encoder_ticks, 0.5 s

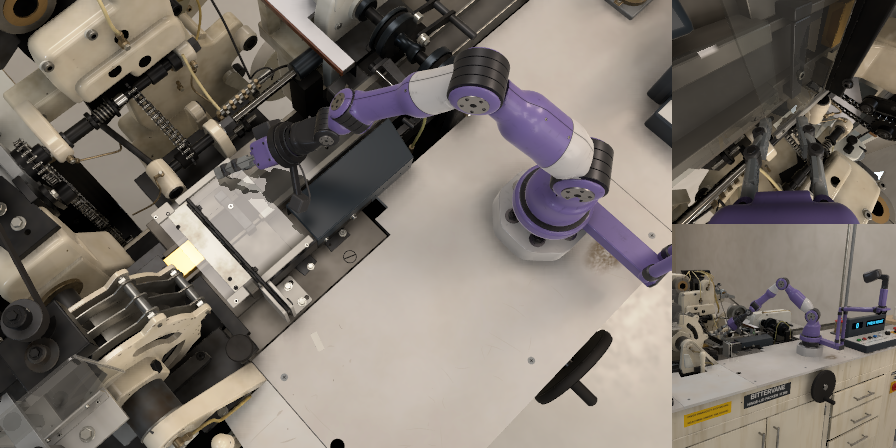R joints 57 43 97 -13 -9 48, 323 -394 51, 58 -50 -64, 74 0 67, 30. Camera 479 25 997, -22 -23 -95, -73 68 0
2700,2537,3154,1899,1949,2594,30

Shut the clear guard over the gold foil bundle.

2698,2543,3154,1901,1943,2602,30
